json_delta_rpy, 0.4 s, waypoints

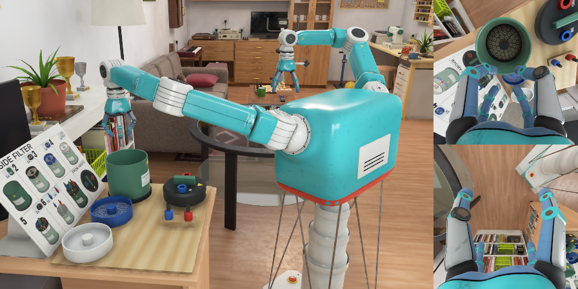R 427 -208 320, 0 0 -100, 0 100 0, 126, tips 0 -73 123, 72 0 123, 0 72 123, -72 0 123. L 509 555 263, 0 0 -100, -40 -91 0, 42, tips 0 28 123, 28 0 123, 0 -28 123, -27 0 123. Base. Camera -588 1041 685, 71 -59 -38, -64 -77 0

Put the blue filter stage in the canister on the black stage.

{"right": {"position": {"x": 0.2, "y": 0.2, "z": -0.1}, "rotation": {"roll": 0.0, "pitch": -0.1, "yaw": 0.0}, "middle": {"middle_x": 0.0, "middle_y": -0.1, "middle_z": 0.0}}, "left": {"position": {"x": -38.6, "y": 56.1, "z": -12.1}, "rotation": {"roll": 0.0, "pitch": -0.1, "yaw": 22.2}, "thumb": {"thumb_x": 0.0, "thumb_y": -0.5, "thumb_z": 0.5}, "index": {"index_x": 0.3, "index_y": 0.0, "index_z": 0.1}, "middle": {"middle_x": 0.0, "middle_y": -0.3, "middle_z": 0.0}, "ring": {"ring_x": -0.7, "ring_y": 0.0, "ring_z": 0.4}}}
